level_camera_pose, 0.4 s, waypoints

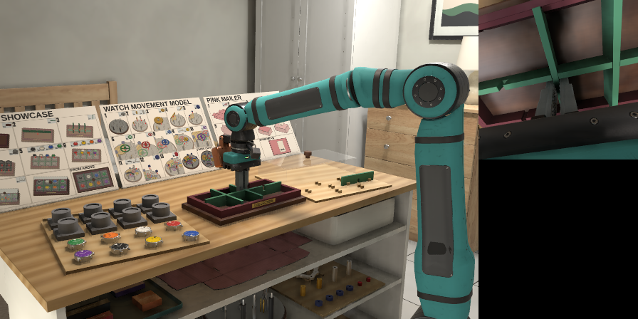R 11 440 1426, 0 100 0, -77 0 -64, 7. Base. Camera 485, 0 23 97, 100 -1 0
R503610607500600500423500436007 B500500500

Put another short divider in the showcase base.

R503610607500600500423500436020
